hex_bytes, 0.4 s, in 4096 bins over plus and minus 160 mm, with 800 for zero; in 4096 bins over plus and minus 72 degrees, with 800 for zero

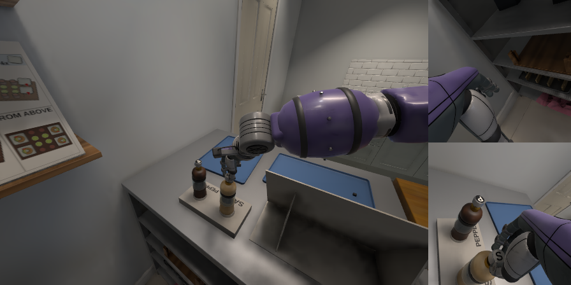R 48 331 387, 0 100 0, -21 0 98, 17, tips 14 31 124, 25 63 125, 6 63 124, -10 42 56. L -225 777 153, 1 100 0, 39 0 -92, 96, tips 15 12 123, 21 -106 124, 4 -106 125, -13 -107 122. Base. Head -6 29. Camera 1431, 0 48 88, 100 0 0

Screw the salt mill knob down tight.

80481B8018017FED91F95800800800800800800800800800800800800800800800800800800000800800800800800800800800800800800800800800800800800
